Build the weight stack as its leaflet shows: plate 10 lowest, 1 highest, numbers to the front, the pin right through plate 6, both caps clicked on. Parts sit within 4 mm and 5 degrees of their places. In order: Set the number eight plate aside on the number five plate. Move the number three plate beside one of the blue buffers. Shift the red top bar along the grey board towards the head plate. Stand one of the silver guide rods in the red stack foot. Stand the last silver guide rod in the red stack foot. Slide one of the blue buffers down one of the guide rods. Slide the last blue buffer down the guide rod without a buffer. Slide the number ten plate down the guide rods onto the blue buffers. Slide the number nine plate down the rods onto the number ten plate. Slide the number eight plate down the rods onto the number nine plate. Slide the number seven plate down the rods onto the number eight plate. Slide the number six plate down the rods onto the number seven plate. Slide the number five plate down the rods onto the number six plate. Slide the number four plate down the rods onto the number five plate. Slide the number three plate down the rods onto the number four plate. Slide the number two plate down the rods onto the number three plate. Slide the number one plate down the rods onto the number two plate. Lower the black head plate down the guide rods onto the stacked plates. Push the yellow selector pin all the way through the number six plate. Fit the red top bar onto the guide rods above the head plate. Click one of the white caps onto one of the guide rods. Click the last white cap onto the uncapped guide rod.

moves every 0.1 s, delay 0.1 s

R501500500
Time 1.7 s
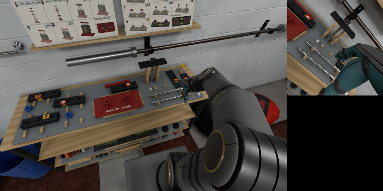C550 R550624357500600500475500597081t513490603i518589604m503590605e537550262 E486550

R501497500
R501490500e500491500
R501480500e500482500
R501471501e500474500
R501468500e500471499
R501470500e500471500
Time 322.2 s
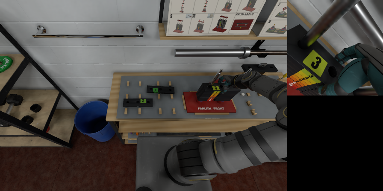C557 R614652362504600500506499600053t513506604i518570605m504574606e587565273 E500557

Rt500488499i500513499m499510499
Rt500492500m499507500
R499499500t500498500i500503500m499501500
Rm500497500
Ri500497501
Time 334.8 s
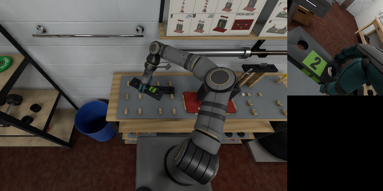C557 R507649359499600502438501421049t511510605i519570605m504573605e568591320 E500557

R522457497499526501500e528478471
R523458497499526501500e524475469
R523459497499526501500
R524460498500527501500
R525461498500527501500
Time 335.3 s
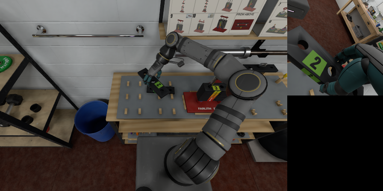C557 R516633358499600502414500448049t512510605i519570605m504573605e579582309 E500557

R527462498499527501500t506542485i498473494
R528464498499526501500
R529466499499526500500
R531468500499527500500
R532470500499527500500
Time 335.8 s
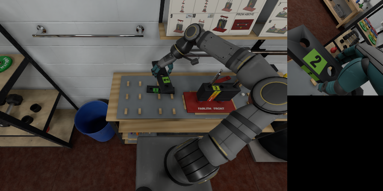C557 R526621358498600502402499482049t515510605i517570605m503572605e585573295 E500557

R533471500499527501500
R535474501500526501500
R536475501500526501500t501542485m500483496
R537478502500526500500
R538480502499527500500
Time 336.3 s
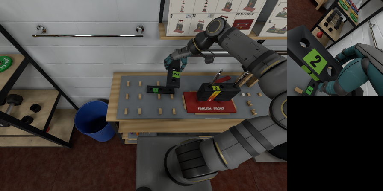C557 R540612359498600502402498518048t515510605i517570605m503572605e586567281 E500557

R539482503499527500500
R540484503499527500500
R541485503499527500500
R542487503499526500500
R543489504499526500500
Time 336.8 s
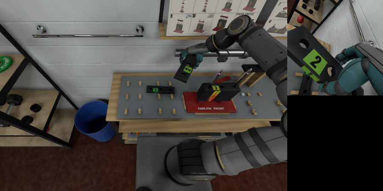C557 R554607360498600501413498549049t514510605i517570605m503572605e585563271 E500557

R544490504499526500500
R545491504500527499500
R546491503500527499500t501542485m501483496
R547491503500527499500
R549492503499527500500
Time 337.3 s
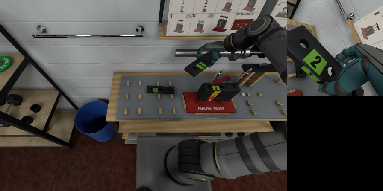C557 R573605362499600501439499579049t513510605i517570605m503572605e582560266 E500557

R550491503500527500500
R552491503500527499500
R554490503500526499500
R556489502500526499500
R556490501500525499500
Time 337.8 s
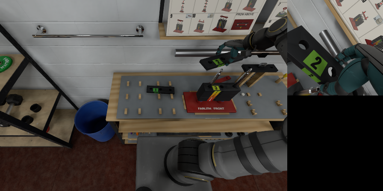C557 R593603364499600500471499596049t511510605i517570605m504572605e579558265 E500557

R553491500500523499500
R545493499500519499500
R536496499500514499500
R523497499500509500500
hold
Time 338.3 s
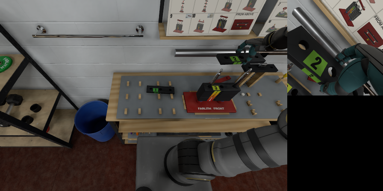C557 R612602365500600500497500600049t511510605i517570605m504572605e579559268 E500557

hold
hold
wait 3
R497494498
Re501501497
hold
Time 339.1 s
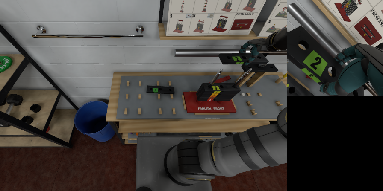C557 R614602365499600500500500600049t511510605i517570605m504572605e580560269 E500557

R497495499
Rt505541485i500473494
hold
hold
R498503493500501499500
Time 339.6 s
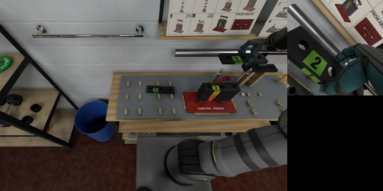C557 R614602364499600500500500600049t512510605i518570605m504572605e581560269 E500557

R497510488500503498500
R496516485500504497500
R496518487
R497519491500502498500
R498521495
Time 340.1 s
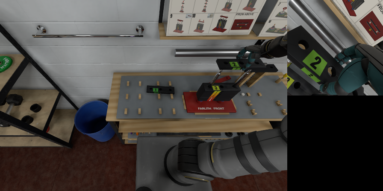C557 R613608361502600500503500600049t512510604i518570605m504572605e578558265 E500557

R498525498
R498529499
R499530500
R499527500
R499517500
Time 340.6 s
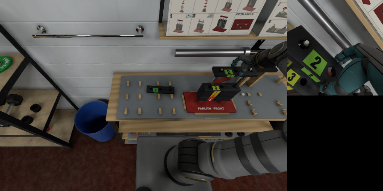C557 R613620360503600500504500600049t512510604i518570605m504572605e579559265 E500557

R499507499
hold
hold
R498496499
hold
